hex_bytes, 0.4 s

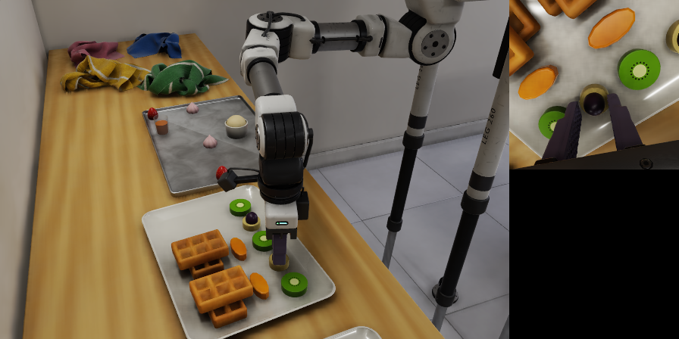R 32 543 576, -1 100 0, -1 0 100, 30. Base. Camera 583, -1 55 84, 100 2 0

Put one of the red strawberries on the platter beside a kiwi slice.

827AA561F7FD80077DBA4800800800
